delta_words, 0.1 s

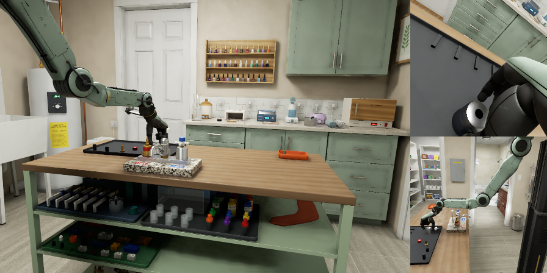R -244 274 1323, 0 100 0, 44 0 90, 40, tips 19 16 149, 19 97 150, 8 52 90, -13 49 80. Base. Camera 1143, 0 17 99, 100 -2 0

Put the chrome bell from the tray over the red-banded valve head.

R right 0 close 7t500505500i500495500m500500500r500500500 B500500500
